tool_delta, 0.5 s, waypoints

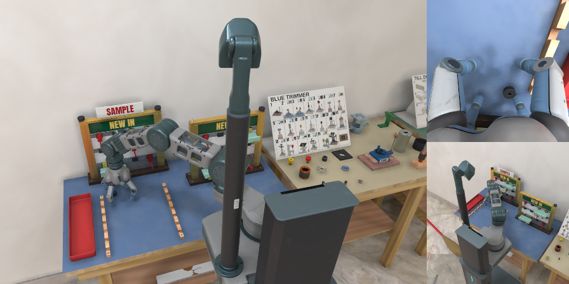R -396 1076 1194, 0 100 0, -94 0 33, 101, tips 0 -58 158, 60 0 158, 0 62 158, -62 0 158. Base. Camera 1096, 1 55 83, 100 -2 0

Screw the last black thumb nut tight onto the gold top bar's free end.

R500497500500500501463t500516500i479500500m500479500r521500500 B500500500
